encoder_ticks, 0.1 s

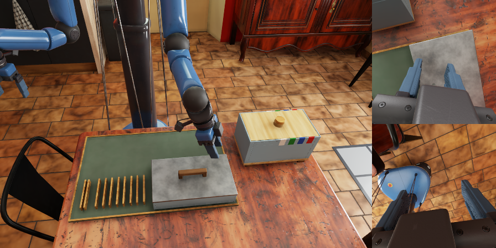R joints 29 -3 116 0 -113 -29, 364 -376 202, 0 0 -100, 0 -100 0, 94. L joints 16 18 79 -20 -89 60, 537 426 161, 3 37 -93, 98 -21 -5, 42. Torso joints 817. Base. Camera 1110 353 843, -71 -4 -70, -8 100 2
2382,2016,3363,2047,765,1714,94,2229,2253,2946,1818,1038,2735,42,817,0,0,2048

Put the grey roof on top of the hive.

2382,2016,3363,2048,765,1713,94,2170,2293,2867,1791,1031,2904,42,817,0,0,2048
